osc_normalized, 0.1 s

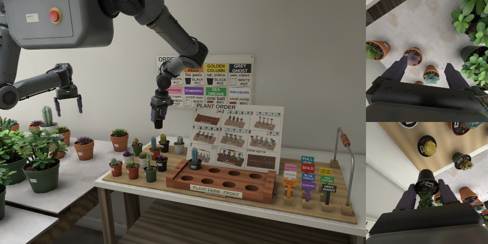R 508 -73 180, 10 26 -96, -93 37 0, 56. L 291 313 242, 0 0 -100, -82 58 0, 94. Base. Camera -794 -740 567, 89 36 -27, 37 -93 -3

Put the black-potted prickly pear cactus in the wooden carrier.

[-0.042, -0.066, 0.000, -0.004, -0.004, 0.111, -0.11, 0.000, 0.000, 0.000, 0.000, 0.000, 0.000, -1.00, 0.000, 0.000, 0.000]
